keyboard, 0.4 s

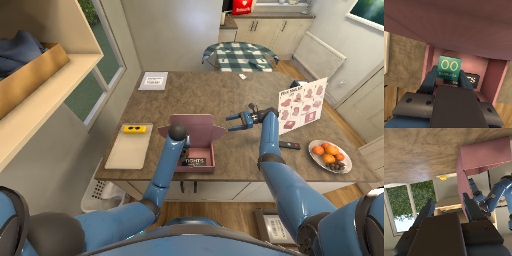R 215 611 517, -94 35 0, 0 0 -100, 70. L -57 652 388, -1 96 28, 100 0 1, 50. Base. Head 0 52. Camera 1686, 0 78 62, 100 0 0

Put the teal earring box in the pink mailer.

L> d83 f13 w8 x10
